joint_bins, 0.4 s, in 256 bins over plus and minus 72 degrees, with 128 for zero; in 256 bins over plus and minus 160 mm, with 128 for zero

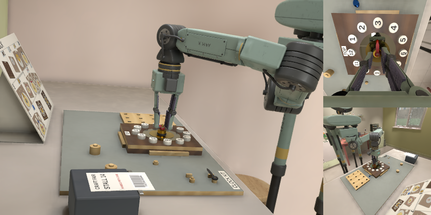R joints -68 109 76 122 67 91 34, 612 19 76, 0 0 -100, -100 0 0, 22. Torso joints 618. Base. Camera 890 1080 383, -24 -94 -24, -97 22 11

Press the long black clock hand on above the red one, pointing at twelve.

113 127 119 126 124 137 141 53 128 128 128 128
